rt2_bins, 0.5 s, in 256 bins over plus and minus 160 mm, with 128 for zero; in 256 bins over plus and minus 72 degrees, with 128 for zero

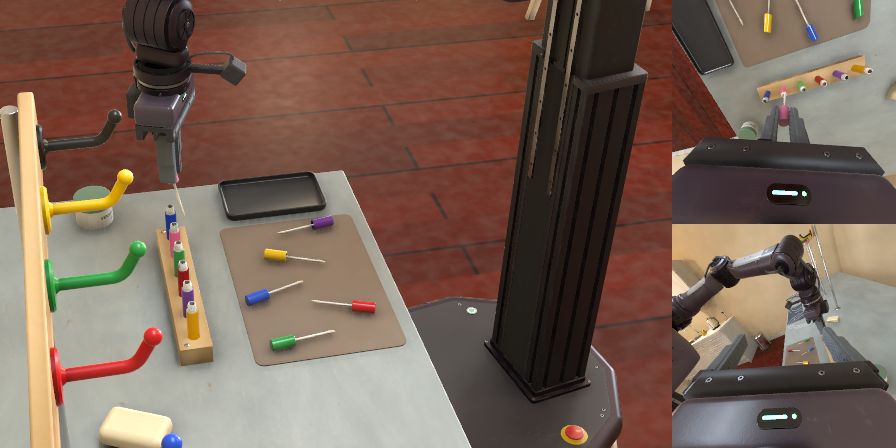R 510 -146 1136, 6 100 -7, 92 -8 -39, 110. L 610 113 946, -1 0 -100, 52 85 0, 14. Camera 924 1292 1724, -34 -74 -58, -91 40 3

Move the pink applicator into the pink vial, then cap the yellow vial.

0 128 128 128 128 128 128 0 128 128 126 124 121 128 255
